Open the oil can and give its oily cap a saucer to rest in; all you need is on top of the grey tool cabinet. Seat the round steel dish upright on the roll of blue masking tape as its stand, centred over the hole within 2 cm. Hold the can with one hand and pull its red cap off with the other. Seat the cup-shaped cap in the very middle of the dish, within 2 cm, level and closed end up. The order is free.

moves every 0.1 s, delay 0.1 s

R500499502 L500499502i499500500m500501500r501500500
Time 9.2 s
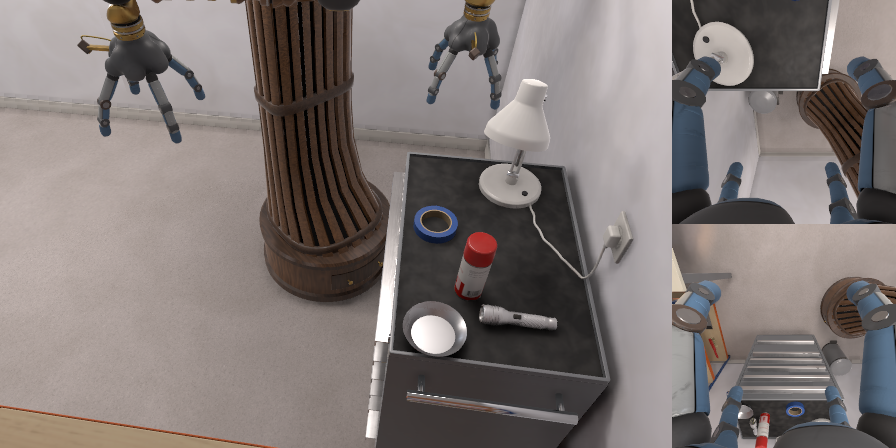C548 R398673496500600500580500560195t500390679i609500679m500609679r391500679e499611518 L579692553500600500420500440195t500610679i610500679m500390679r390500679e640610638

R506501499500501500500 L504494502t500494500i494500500m500506500r506500500
R514504495500503500500 L509486503t500488500i488500500m500512500r512500500
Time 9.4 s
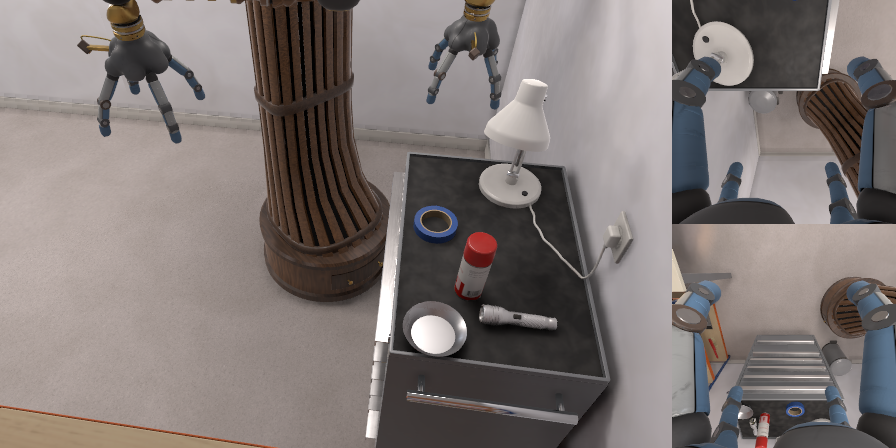C548 R399673496500600500580500560195t500390679i609500679m500609679r391500679e499611518 L579692553500600500420500440195t500610679i609500679m500391679r391500679e640610637

R523508490500504500500 L516476504t500489500i488500500m500512500r512500500
R531511486499505499500 L521468505t500491500i489500500m500511500r511500500
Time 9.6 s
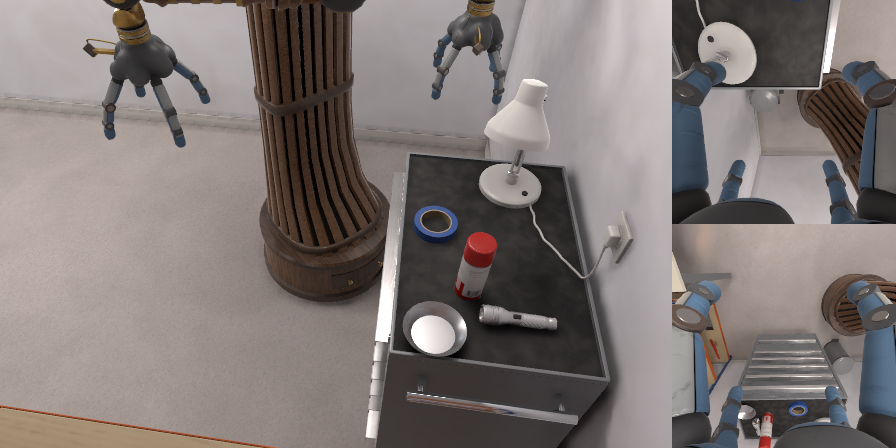C548 R402675494500600500582500558195t500390679i609500679m500609679r391500679e501612519 L582688554500600500420500440182t500601679i600500679m500400679r399500679e641609639

R538513483499507499500 L525462505t500494500i489500500m500511500r511500500e504492515
R541515481499508499500 L527458505t500495500i489500500m500511500r511500500e507504512
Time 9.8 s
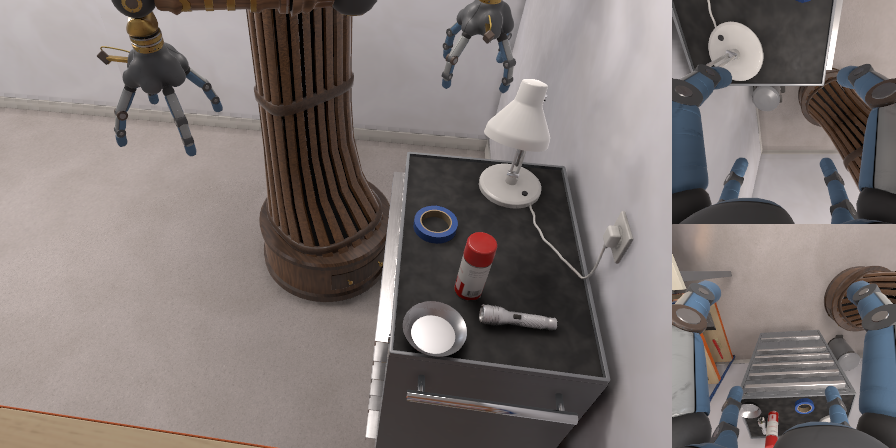C548 R410678490501600500584499554195t500390679i609500679m500609679r391500679e506615521 L587680554500600500420500440170t500596679i594500679m500406679r406500679e641606643

R542516479499507499500 L528457505t500494500i489500500m500511500r511500500e506503511
R543516479499507499500 L528457505t500493500i489500500m500511500r511500500
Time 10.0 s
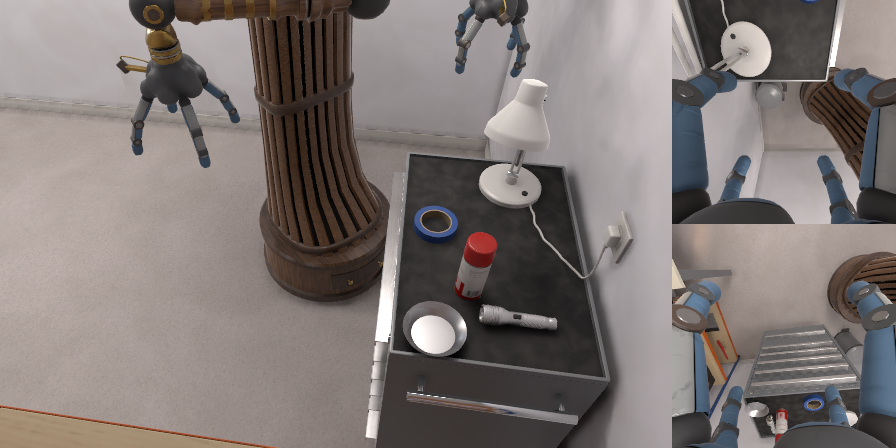C548 R419681485501600500587499548195t500390679i609500679m500609679r391500679e512618524 L593671555500600500420499440160t500592679i587500679m500413679r413500679e643606647

R542516479500508499500 L526459505t500492500i489500500m500511500r511500500
R542516480500508499500 L522464505t500492500i489500500m500511500r512500500
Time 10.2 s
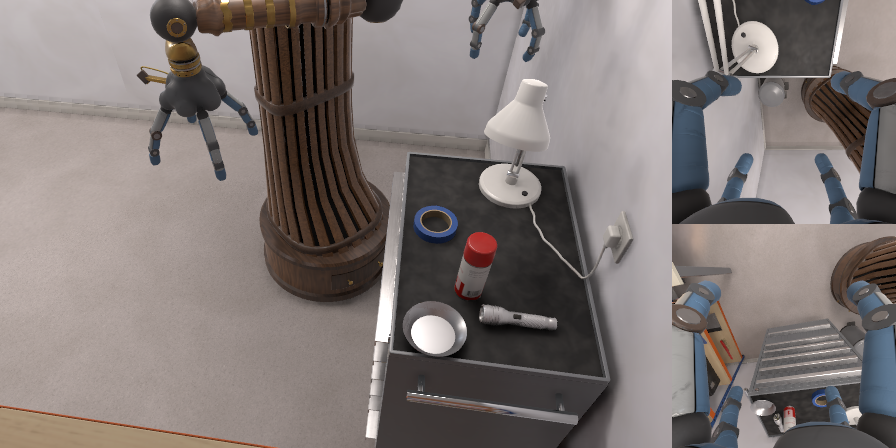C548 R429685480501600499590499543195t500390679i609500679m500609679r391500679e518622528 L600661556500600500420499440149t500588679i581500679m500420679r419500679e643604650

R542516479499508499500 L517473504t500491500i488500500m500512500r512500500
R542516479499508498500 L511480502t500491500i488500500m500512500r512500500
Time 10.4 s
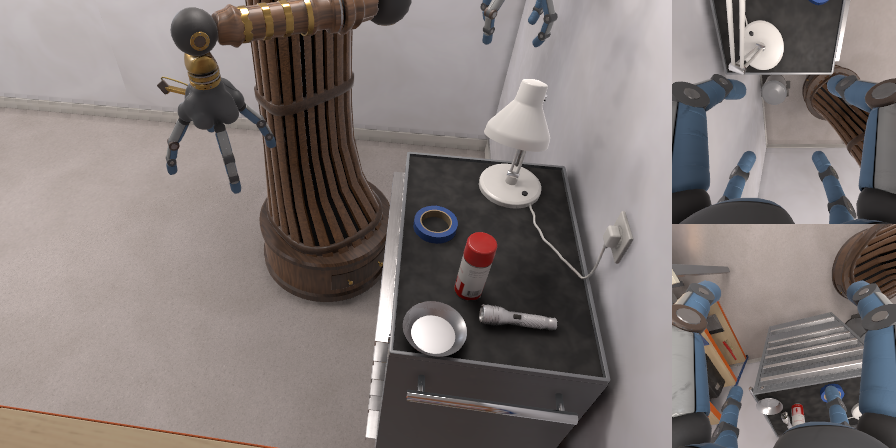C548 R439689476502600500593499537195t500390679i609500679m500609679r391500679e523625531 L604654557500600500420499440137t500582679i574500679m500426679r426500679e643601653

R542516478499507498500 L506489502t500491500i489500500m500511500r511500500
R541516479499507499500 L502495501t500491500i495500500m500505500r505500500
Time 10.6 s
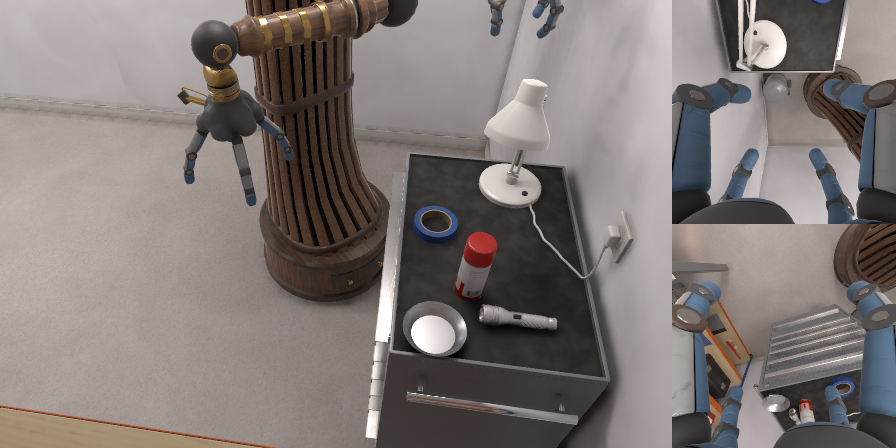C548 R448692471503600499595498531195t500390679i609500679m500609679r391500679e527628535 L606650557500600500420500440124t500576679i567500679m500433679r434500679e643599654

R542516479499508499500e514517512 Lt500490500i496500500m500504500r504500500
R542516479499508498500 Lt500488500
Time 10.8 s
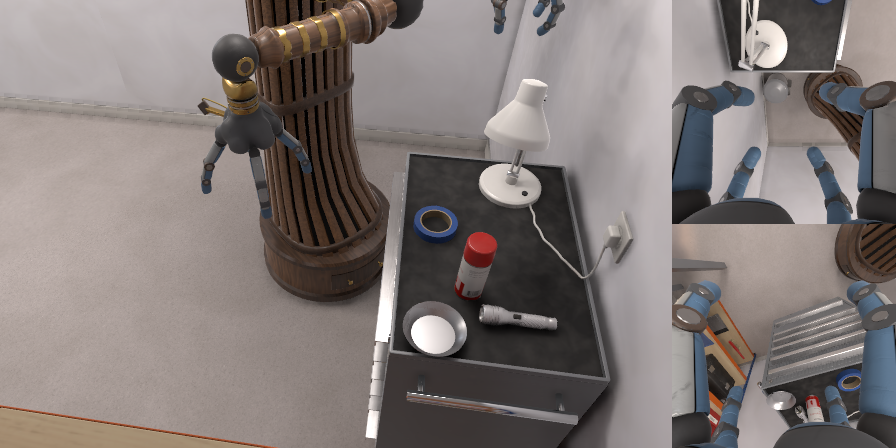C548 R458696466503600499597498526195t500390679i609500679m500609679r391500679e531630538 L607650557500600500420500440114t500571679i563500679m500437679r437500679e643598654

R541516479499507498500 Lt500496499i490500498m500510498r510500498
R541516479498507499500 Lt500484496i473500493m500527493r527500493
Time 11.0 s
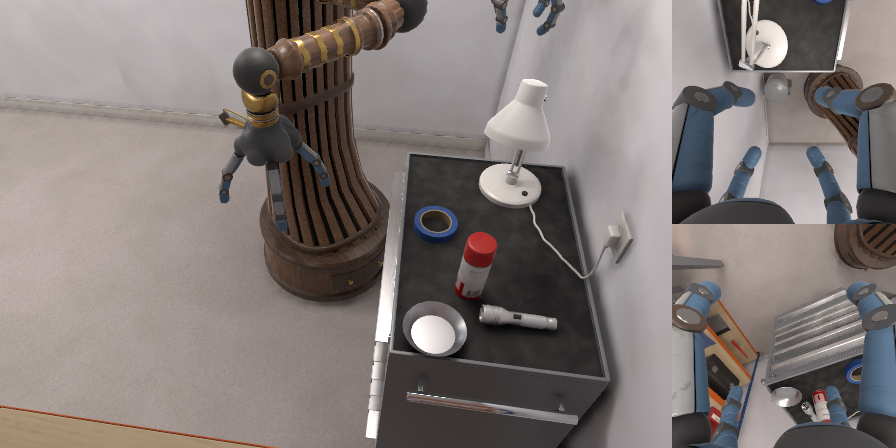C548 R468700461504600499598497520195t500390679i609500679m500609679r391500679e533634540 L607650557500600500420500440105t500563679i562500679m500438679r439500679e643598654

R542516479499508499500 Lt500497500i497500500m500503500r502500500
R541516479499508499500 Lt500500501i509500502m500491502r491500502
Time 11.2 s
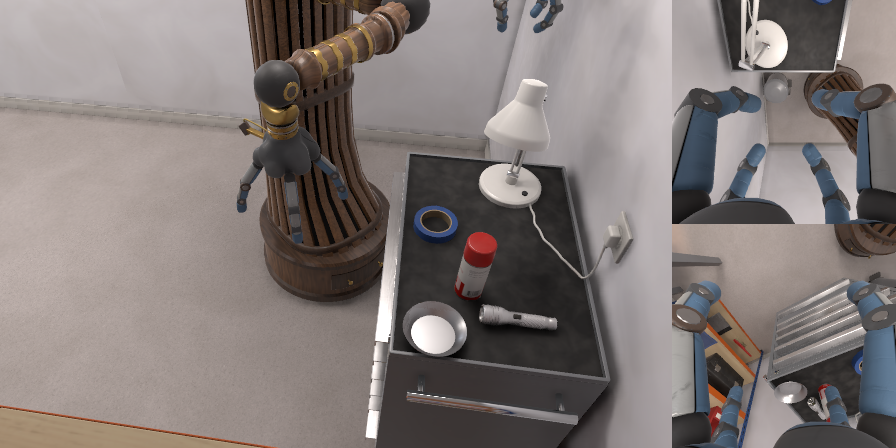C548 R477704456504600498599497514195t500390679i609500679m500609679r391500679e535636542 L607650557500600500420500440084t500557677i547500676m500453676r454500676e643598654

R541516478498507498500
R542516478499507498500 Li508500501m500492501
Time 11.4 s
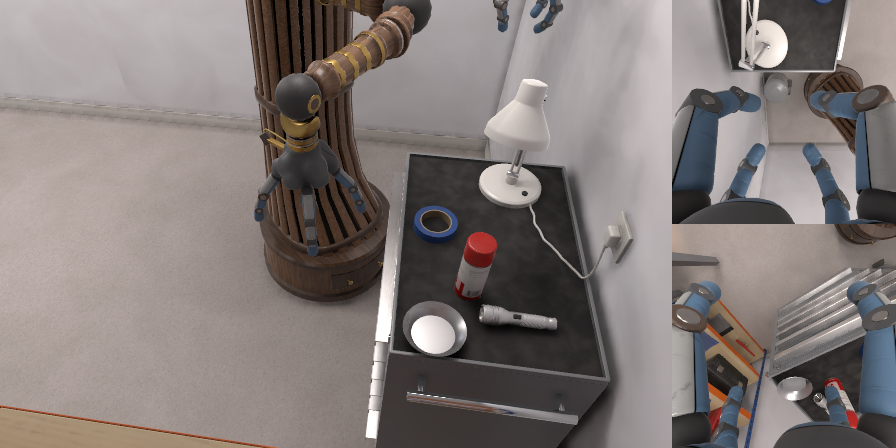C548 R487708452504600497600496508195t500390679i609500679m500609679r391500679e536638544 L607650557500600500420500440096t500559679i556500678m500444679r444500678e643598654

R541516478499508499500
R541516478499508499500
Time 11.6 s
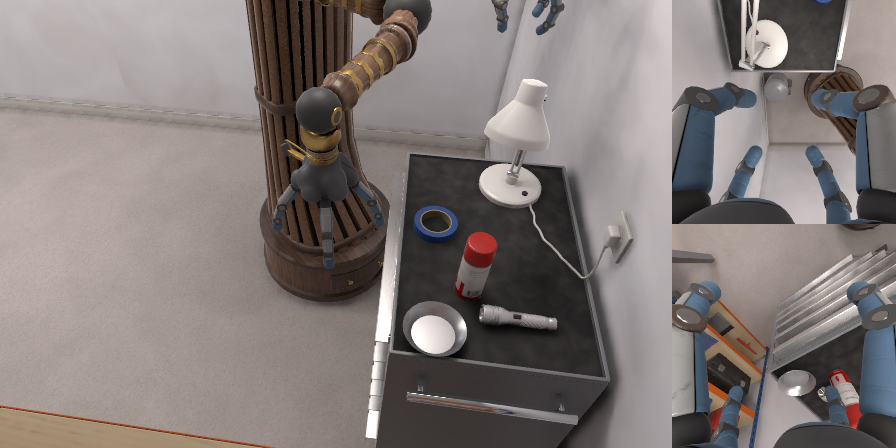C548 R497711447504600497600496502195t500390679i609500679m500609679r391500679e537639544 L607650557500600500420500440101t500560679i560500679m500440679r440500679e643598654

R541516479498508498500
R540515479498508498500
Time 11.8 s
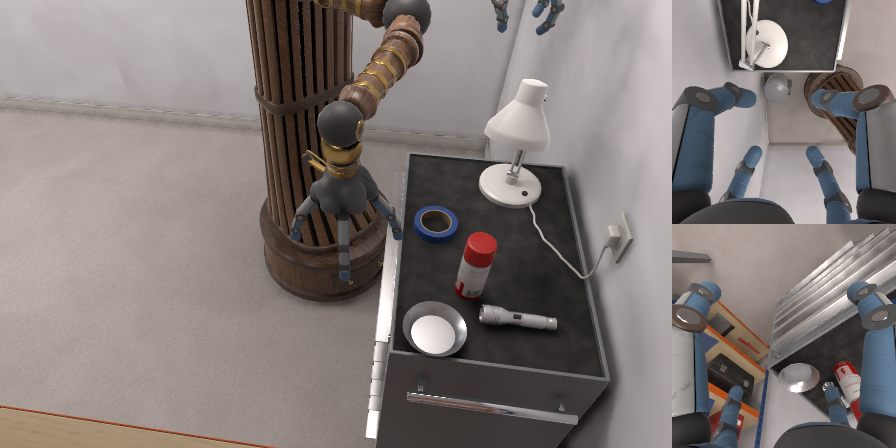C548 R506715442505600497600495495195t500390679i609500679m500609679r391500679e536641544 L607650557500600500420500440101t500560679i560500679m500440679r439500679e643598654

R541515478499507498500
R541516478499507499500
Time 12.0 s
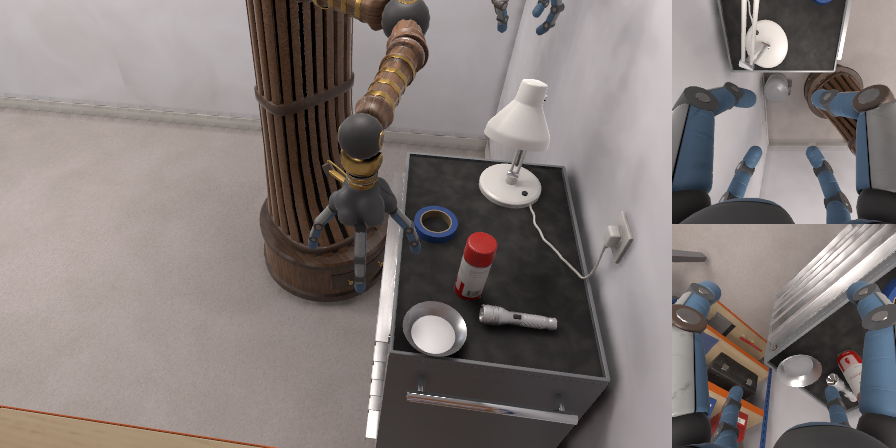C548 R516719437505600496599494489195t500390679i609500679m500609679r391500679e536643543 L607650557500600500420500440101t500560679i560500679m500440679r439500679e643598654

R541516478498508499500
R541516478498508498500
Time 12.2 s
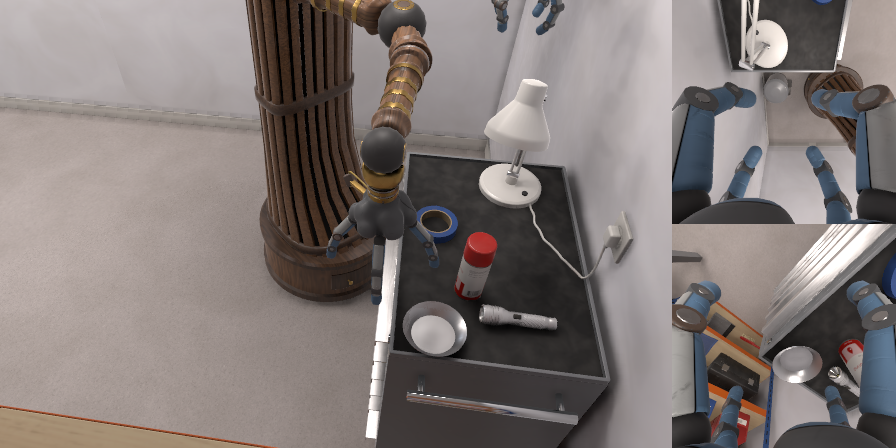C548 R526723432505600495598495483195t500390679i609500679m500609679r391500679e534645540 L607650557500600500420500440101t500560679i560500679m500440679r439500679e643598654

R538516479499507498500
R535516480499507498500
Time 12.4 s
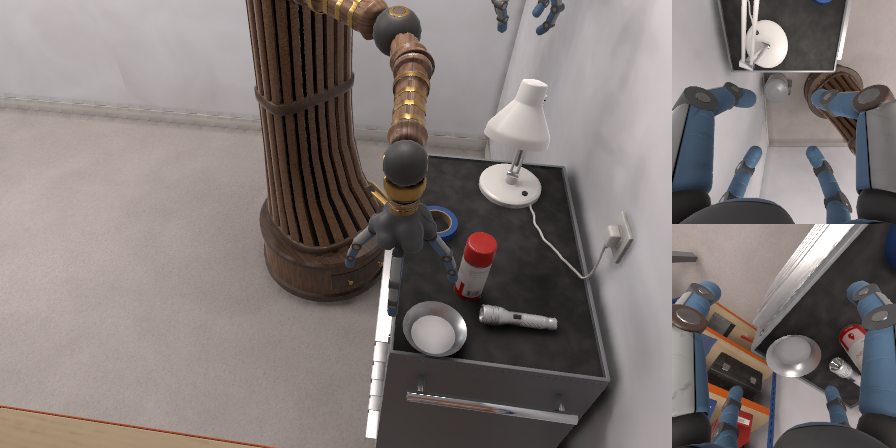C548 R535727427505600495597494477195t500390679i609500679m500609679r391500679e531647537 L607650557500600500420500440101t500560679i560500679m500440679r439500679e643598654

R529518483498506498500
R518525489498503498500
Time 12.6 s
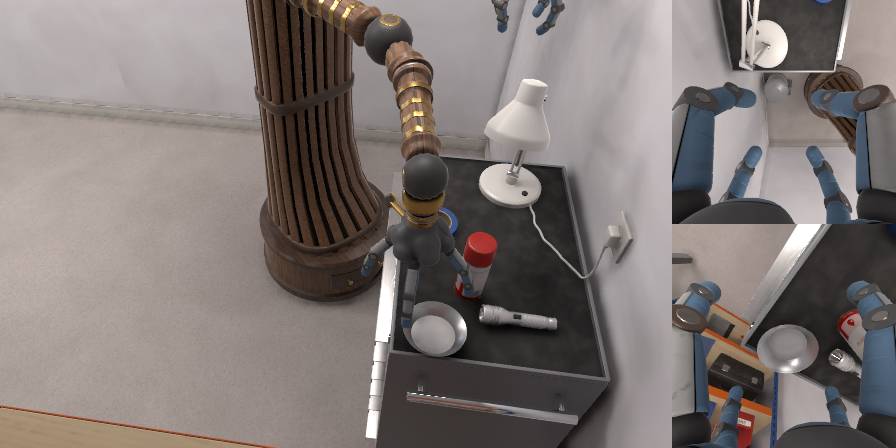C548 R543731423505600494596493472195t500390679i609500679m500609679r391500679e526650532 L607650557500600500420500440101t500560679i560500679m500440679r439500679e643598654

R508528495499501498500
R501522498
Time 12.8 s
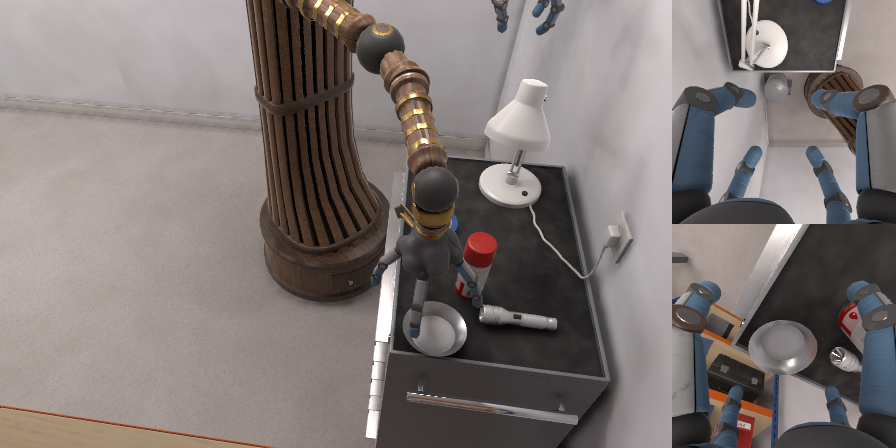C548 R547737421506600494595493470195t500390679i609500679m500609679r391500679e522653529 L607650557500600500420500440101t500560679i560500679m500440679r439500679e643598654

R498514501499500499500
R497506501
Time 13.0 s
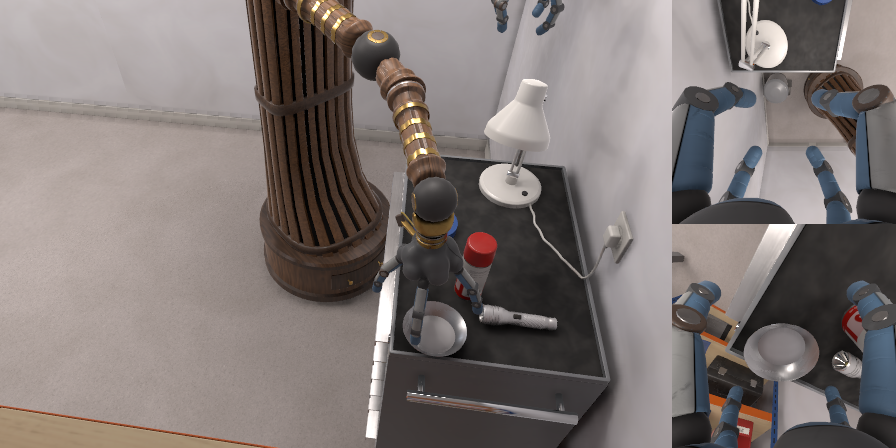C548 R548742421506600494595492470195t500390679i609500679m500609679r391500679e519656527 L607650557500600500420500440101t500560679i560500679m500440679r439500679e643598654

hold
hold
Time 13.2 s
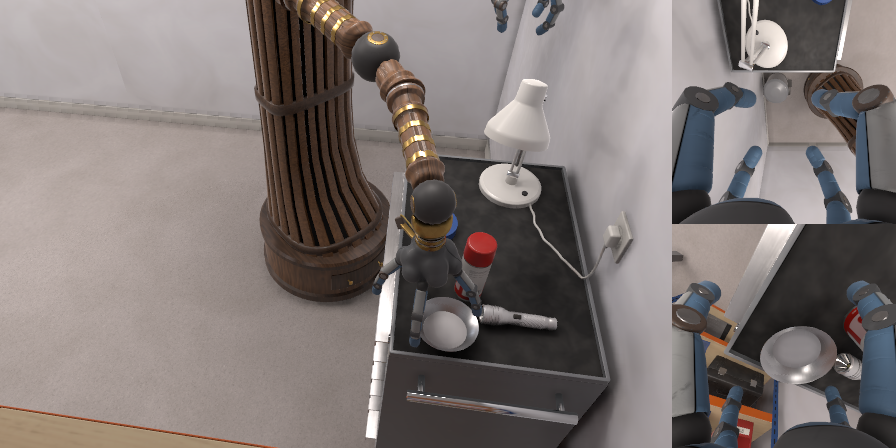C548 R548743421506600493595492470195t500390679i609500679m500609679r391500679e519657527 L607650557500600500420500440101t500560679i560500679m500440679r439500679e643598654

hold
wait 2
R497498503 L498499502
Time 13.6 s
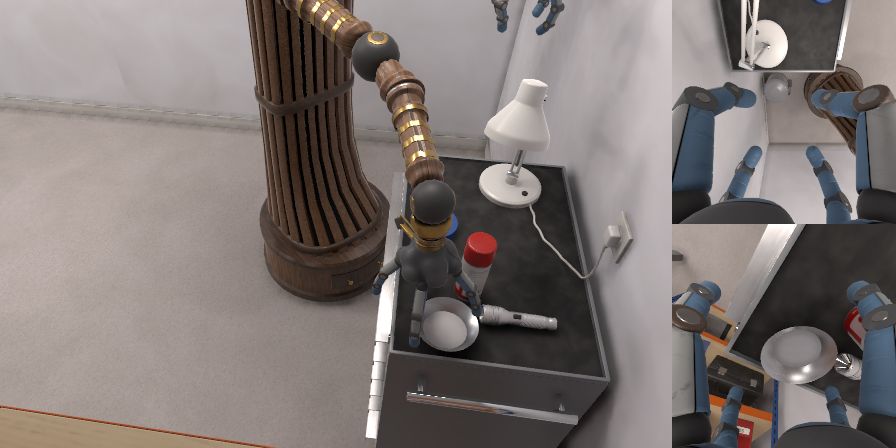C548 R547743420507600493595492470195t500390679i609500679m500609679r391500679e519657527 L607650557500600500420500440101t500560679i560500679m500440679r439500679e643598654

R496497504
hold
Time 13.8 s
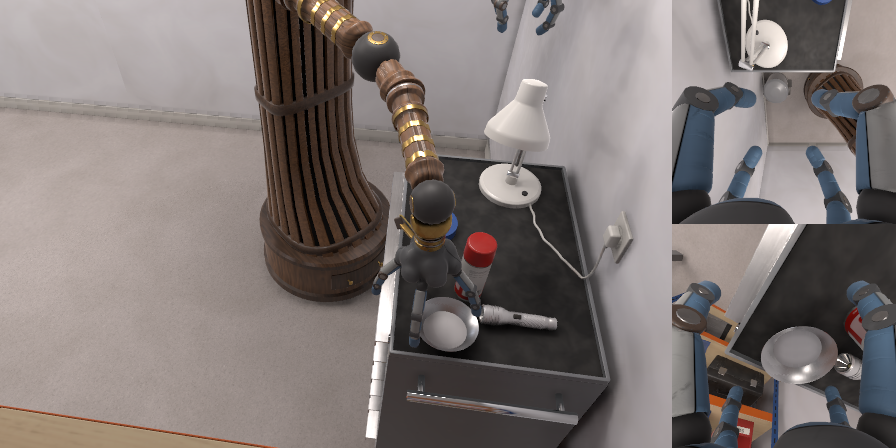C548 R547743421507600493595492470195t500390679i609500679m500609679r391500679e519657527 L607650557500600500420500440101t500560679i560500679m500440679r439500679e643598654

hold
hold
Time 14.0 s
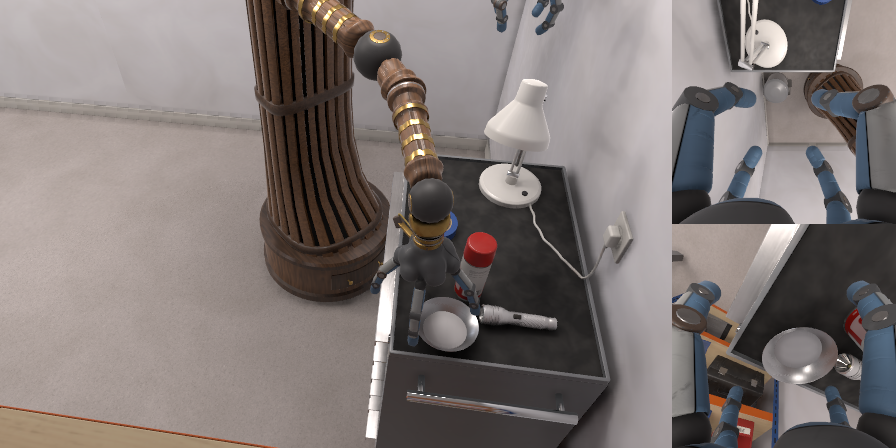C548 R547742421507600493595491470195t500390679i609500679m500609679r391500679e520656528 L607650558500600500420500440101t500560679i560500679m500440679r439500679e643598654

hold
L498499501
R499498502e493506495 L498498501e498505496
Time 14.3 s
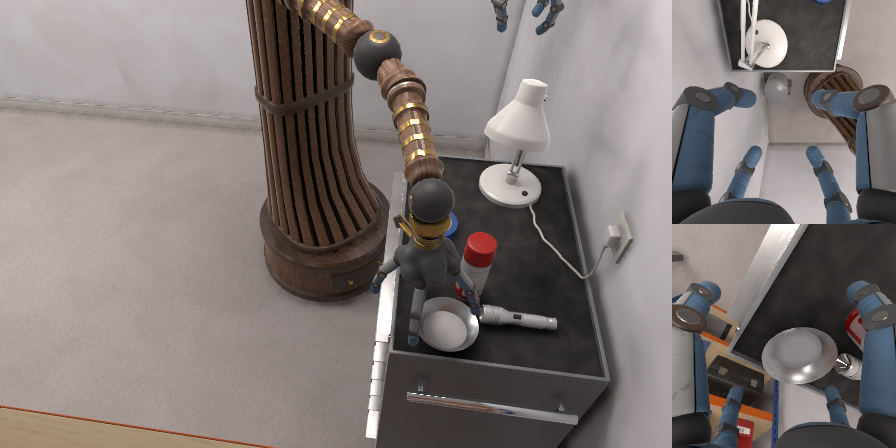C548 R547742421507600493595492470195t500390679i609500679m500609679r391500679e520656528 L607650558500600500420500440101t500560679i560500679m500440679r439500679e643598654

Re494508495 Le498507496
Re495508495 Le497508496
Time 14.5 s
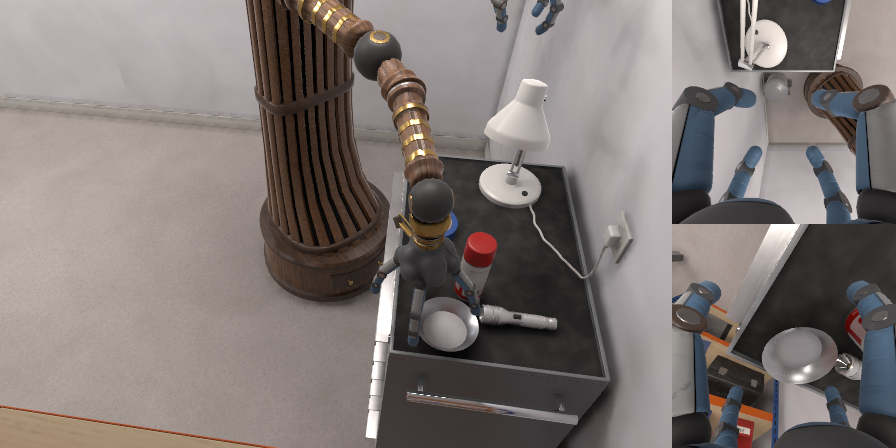C548 R547742421507600493595492470195t500390679i609500679m500609679r391500679e520657528 L606650557500600500420500440101t500560679i560500679m500440679r439500679e642598654

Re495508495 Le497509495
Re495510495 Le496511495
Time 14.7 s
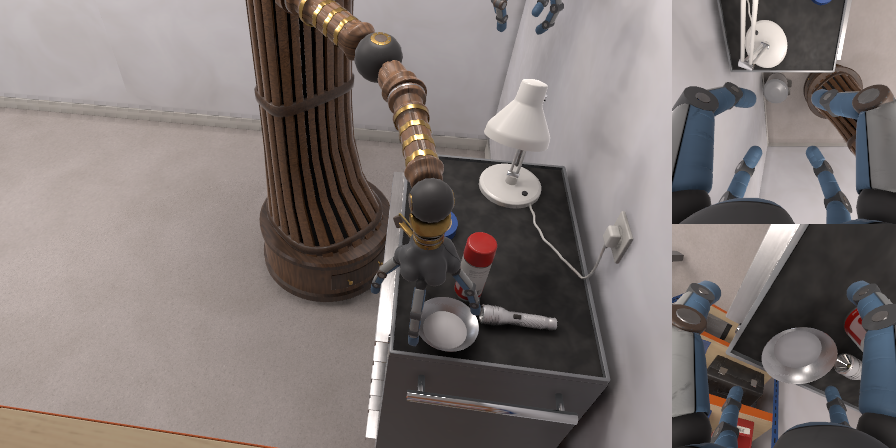C548 R547742421507600493595492470195t500390679i609500679m500609679r391500679e521658528 L607650557500600500420500440101t500560679i560500679m500440679r439500679e642600654

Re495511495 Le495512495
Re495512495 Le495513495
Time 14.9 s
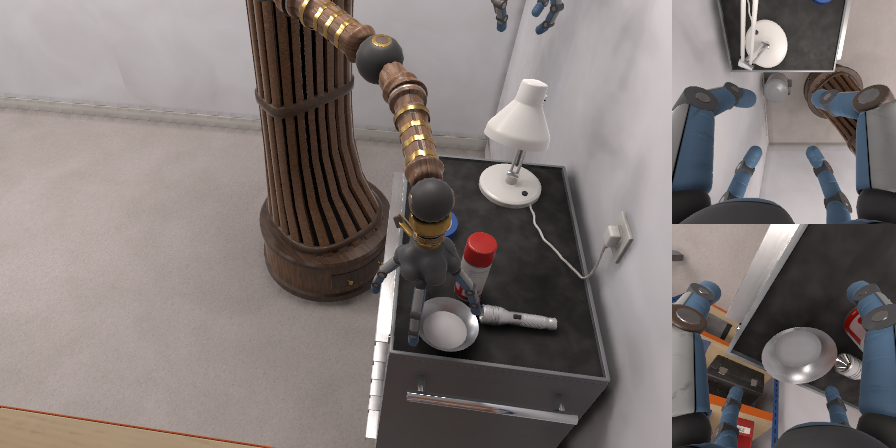C548 R547742421507600493595491470195t500390679i609500679m500609679r391500679e522660529 L607650558500600500420500440101t500560679i560500679m500440679r439500679e641601654

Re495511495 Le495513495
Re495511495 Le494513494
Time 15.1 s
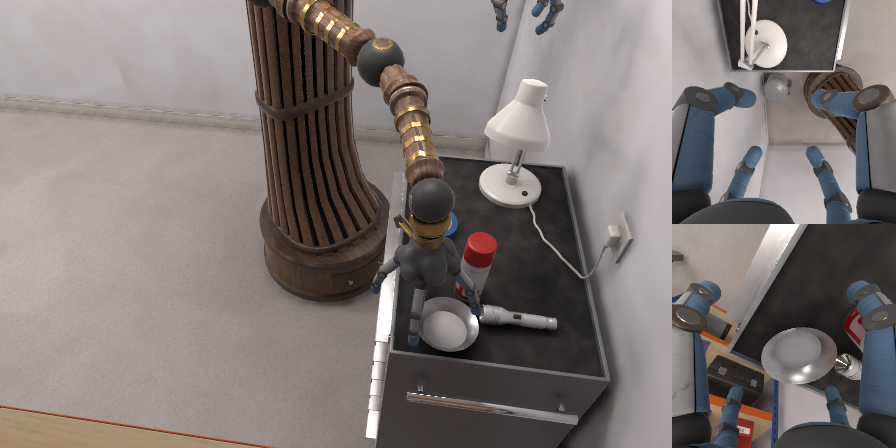C548 R547742421507600493595491470195t500390679i609500679m500609679r391500679e522662529 L607650558500600500420500440101t500560679i560500679m500440679r439500679e640604654

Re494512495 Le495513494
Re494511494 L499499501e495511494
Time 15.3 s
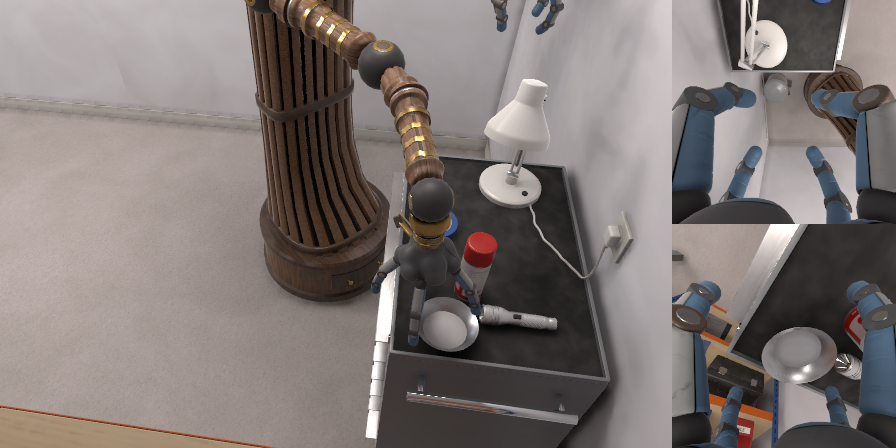C548 R547742421507600493595491470195t500390679i609500679m500609679r391500679e523664530 L607650558500600500420500440101t500560679i560500679m500440679r439500679e639606653

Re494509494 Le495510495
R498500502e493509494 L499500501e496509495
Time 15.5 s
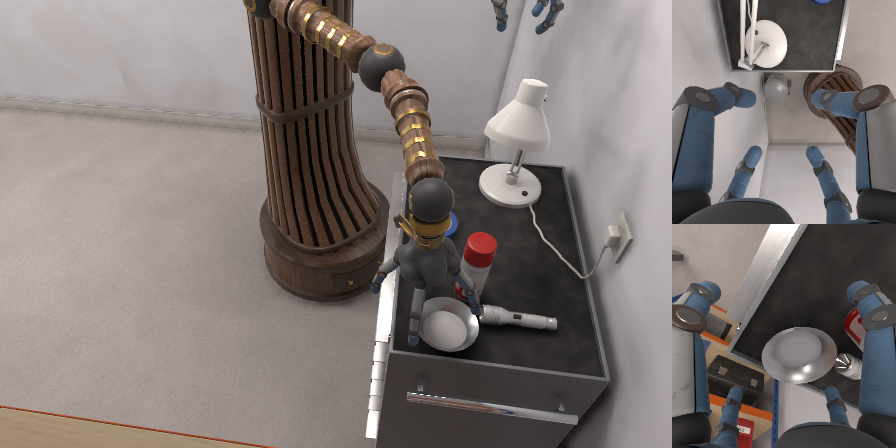C548 R547742421507600493595491470195t500390679i609500679m500609679r391500679e523666530 L607650557500600500420500440101t500560679i560500679m500440679r439500679e638608653

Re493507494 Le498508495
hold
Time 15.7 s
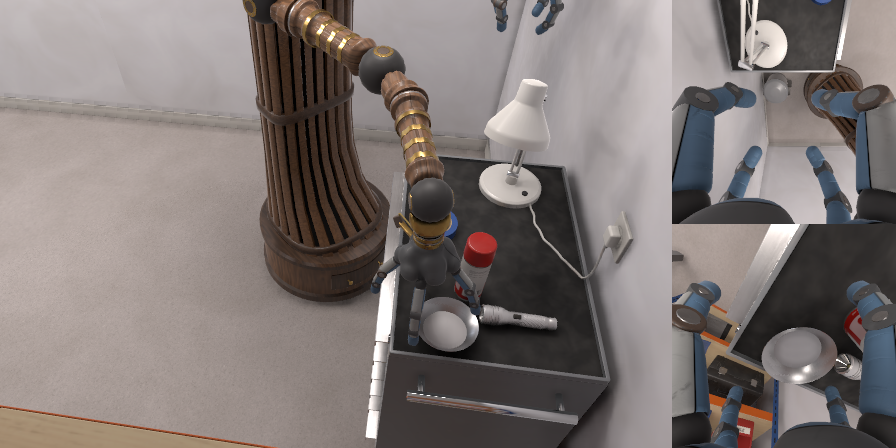C548 R547742421507600493595492470195t500390679i609500679m500609679r391500679e523667530 L607650557500600500420500440101t500560679i560500679m500440679r439500679e637610653

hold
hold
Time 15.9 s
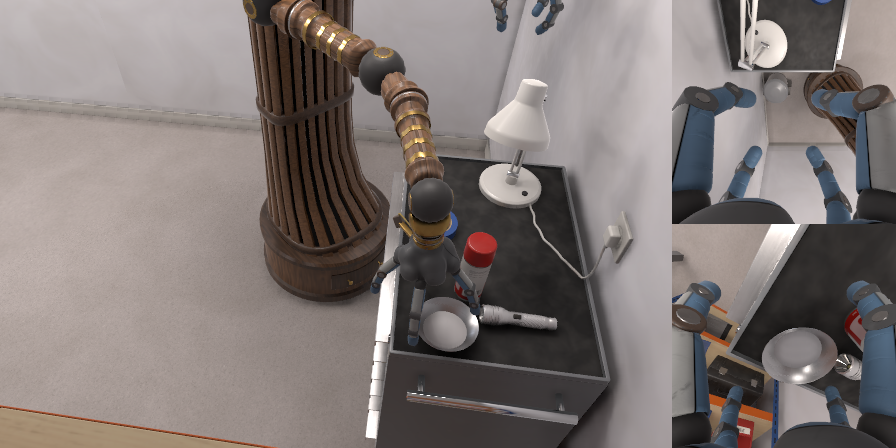C548 R547742421507600493595492470195t500390679i609500679m500609679r391500679e523668530 L607650557500600500420500440101t500560679i560500679m500440679r439500679e637610653

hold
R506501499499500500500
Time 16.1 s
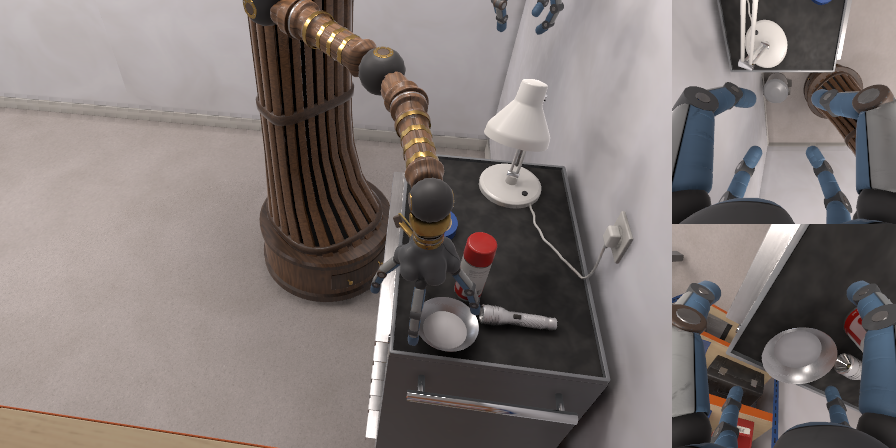C548 R547742421507600493595492470195t500390679i609500679m500609679r391500679e523668530 L607650557500600500420500440101t500560679i560500679m500440679r439500679e637610653

R514504497498500501500
R515509496498500501500
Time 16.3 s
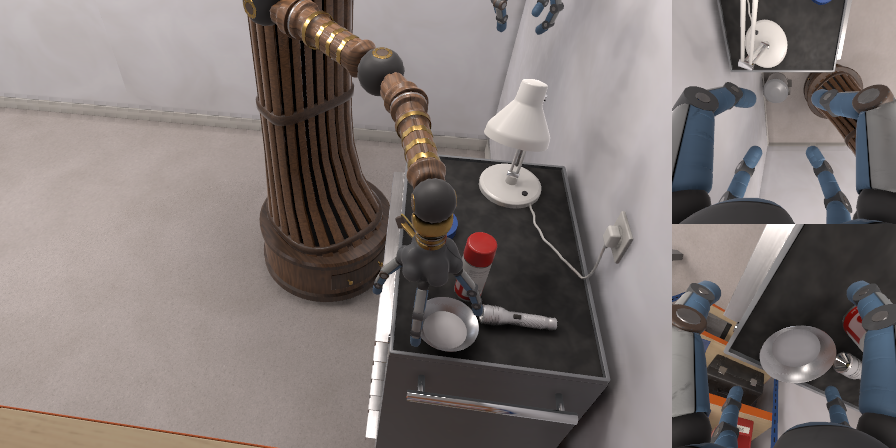C548 R549743420506599492595492470195t500390679i609500679m500609679r391500679e523668529 L607650558500600500420500440101t500560679i560500679m500440679r439500679e637610653

R513513496498500501500
R507513499
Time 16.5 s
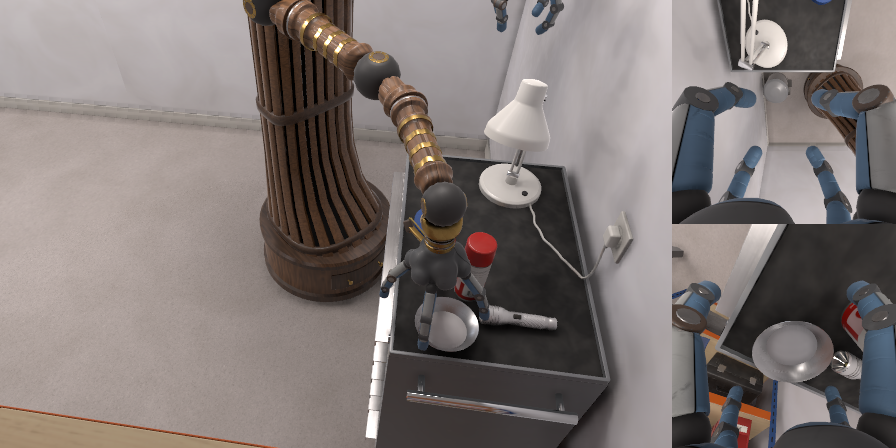C548 R553745419505599491595493470195t500390679i609500679m500609679r391500679e521669527 L607650557500600500420500440101t500560679i560500679m500440679r439500679e637610653

R501510501
R499504502
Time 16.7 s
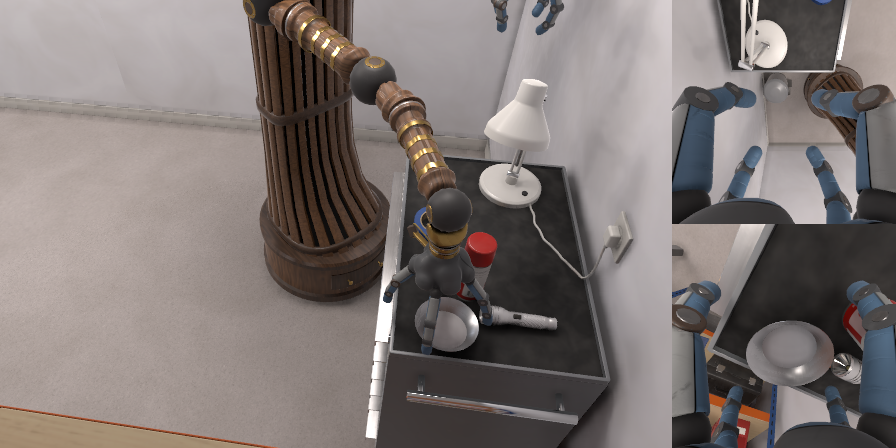C548 R554748418504599490595493470195t500390679i609500679m500609679r391500679e518671525 L607650557500600500420500440101t500560679i560500679m500440679r439500679e637610653

hold
hold
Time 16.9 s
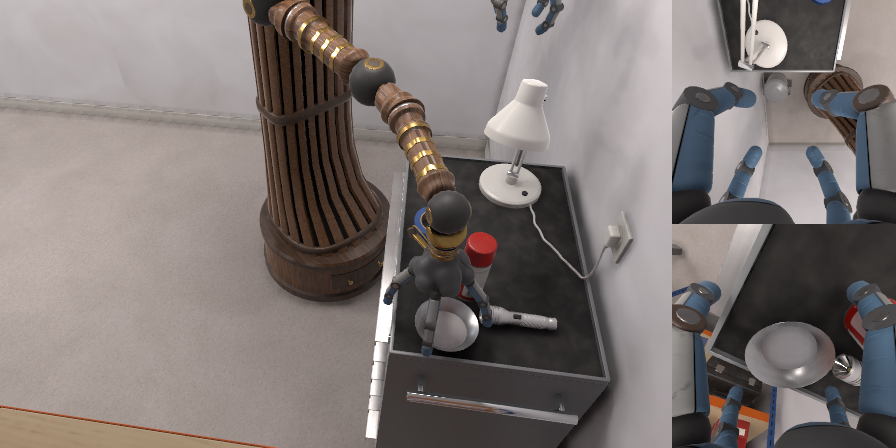C548 R554749418505599490595493470195t500390679i609500679m500609679r391500679e518672525 L606650557500600500420500440101t500560679i560500679m500440679r439500679e637610653

hold
hold
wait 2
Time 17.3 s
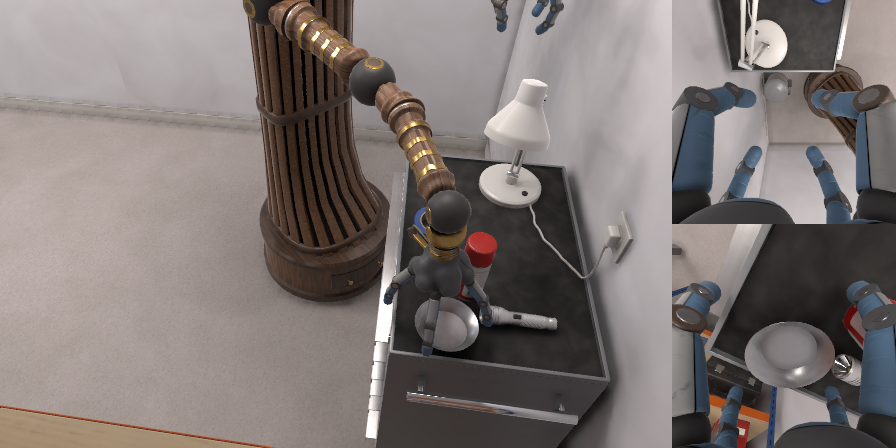C548 R554749418505599490595492470195t500390679i609500679m500609679r391500679e518672525 L607650557500600500420500440101t500560679i560500679m500440679r439500679e637610653

R499499504
hold
hold
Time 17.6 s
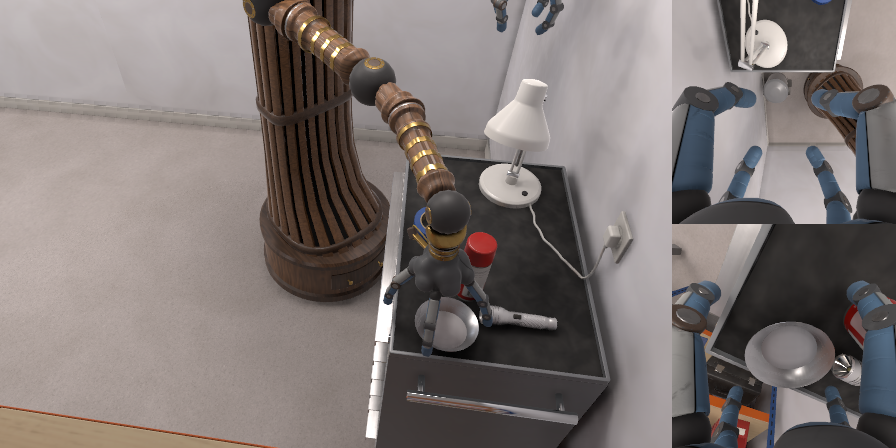C548 R554749418505599490595492470195t500390679i609500679m500609679r391500679e518672526 L607650557500600500420500440101t500560679i560500679m500440679r439500679e637610653

hold
R497505502
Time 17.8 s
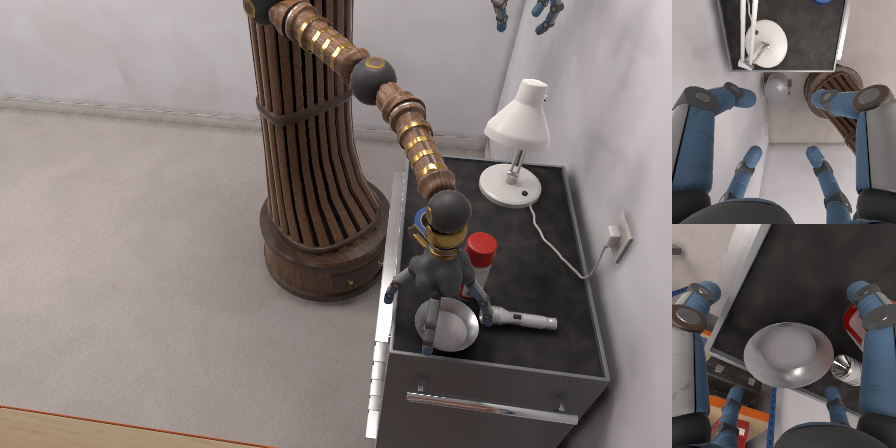C548 R554749419505599490595492470195t500390679i609500679m500609679r391500679e519672526 L607650557500600500420500440101t500560679i560500679m500440679r439500679e637610653

R497510502
R497511502
